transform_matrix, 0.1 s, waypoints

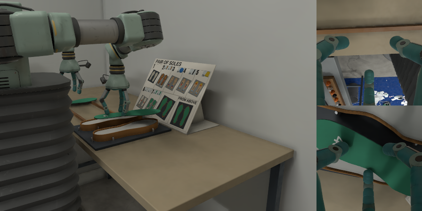R 423 80 889, -3 -2 -100, 98 -19 -2, 55, tips 0 -43 146, 29 15 148, -28 14 149. L 320 401 928, 1 -1 -100, 53 -85 1, 69, tips 0 43 147, 37 -21 147, -37 -22 146. Base. Camera 42 -866 1176, 50 83 -26, 86 -52 -1
right matrix: 0.193 0.981 -0.028 0.423 0.981 -0.193 -0.019 0.080 -0.023 -0.023 -0.999 0.889; gripper: 0.055; thumb: 0.000 -0.043 0.146; index: 0.029 0.015 0.148; middle: -0.028 0.014 0.149
left matrix: 0.850 0.527 0.008 0.320 0.528 -0.850 -0.005 0.401 0.004 0.009 -1.000 0.928; gripper: 0.069; thumb: 0.000 0.043 0.147; index: 0.037 -0.021 0.147; middle: -0.037 -0.022 0.146
base: 0.000 0.000 0.000

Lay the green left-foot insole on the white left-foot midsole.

right matrix: -0.042 0.999 -0.028 0.398 0.999 0.041 -0.014 0.135 -0.013 -0.028 -1.000 0.885; gripper: 0.041; index: 0.021 0.013 0.146; middle: -0.019 0.013 0.147
left matrix: 0.850 0.528 0.003 0.320 0.528 -0.849 -0.007 0.400 -0.001 0.008 -1.000 0.928; gripper: 0.070; index: 0.037 -0.022 0.147
base: 0.000 0.000 0.001
